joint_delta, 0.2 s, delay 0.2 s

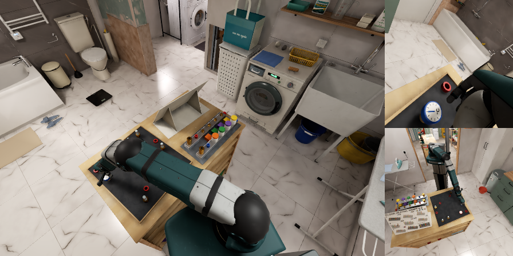R joints -44 81 65 -2 -1, 542 486 75, 0 -1 -100, 71 70 -1, 35, tips 14 12 124, 15 81 125, 7 44 74. Torso joints 936. Base. Head -18 52. Camera 11 151 1001, 59 -19 -79, -31 -95 0

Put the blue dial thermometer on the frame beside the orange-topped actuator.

R491516475504505501t500500500i500500499m500500500 B500500500
